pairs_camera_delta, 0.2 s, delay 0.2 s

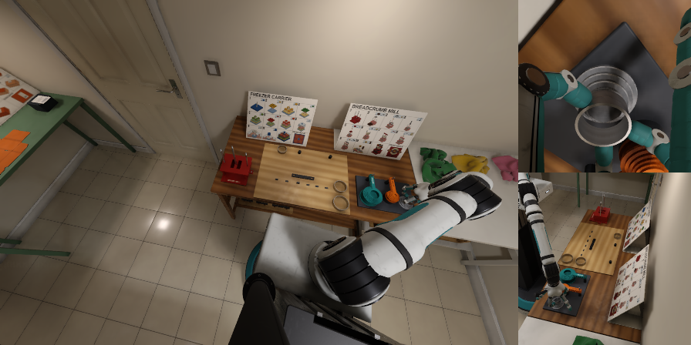R 827 151 945, 0 47 88, -96 -25 14, 43, tips 0 -32 135, 100 -32 140, 17 23 133, -17 22 133, -97 -32 141. Base. Camera 964, 0 -47 -88

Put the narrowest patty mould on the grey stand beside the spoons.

position x=-2 y=-1 z=+0 grip=-15 thumb thumb_x=+0 thumb_y=+5 thumb_z=-2 index index_x=+3 index_y=-1 index_z=-3 middle middle_x=-4 middle_y=-4 middle_z=-2 ring ring_x=+3 ring_y=-4 ring_z=-3 little little_x=-1 little_y=+0 little_z=+0 | base forward=+0 left=+0 turn_left=+0.0
